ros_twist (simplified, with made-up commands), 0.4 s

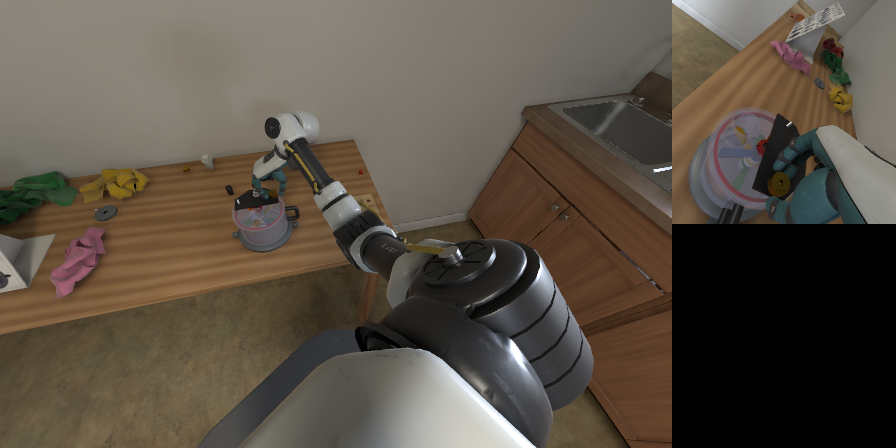R 564 -283 143, -1 0 -100, 60 80 0, 27, tips 15 26 125, 24 68 126, 7 68 125, -10 40 66, -21 40 57. Base. Head -43 53. Camera 46 -56 690, 44 -41 -80, -68 -73 0

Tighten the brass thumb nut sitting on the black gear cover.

twist: {linear: {x: 0.001, y: 0.000, z: -0.001}, angular: {x: 0.01, y: -0.01, z: 1.38}}
gripper: {position: 0.027}
thumb: {thumb_x: 0.000, thumb_y: 0.000, thumb_z: 0.000}
index: {index_x: 0.000, index_y: 0.000, index_z: 0.000}
middle: {middle_x: 0.000, middle_y: 0.000, middle_z: 0.000}
ring: {ring_x: 0.000, ring_y: 0.000, ring_z: 0.000}
little: {little_x: -0.001, little_y: 0.000, little_z: 0.003}
cmd_vel: {linear: {x: 0.000, y: 0.000}, angular: {z: 0.000}}
head: {pan: 0.00, tilt: 0.00}
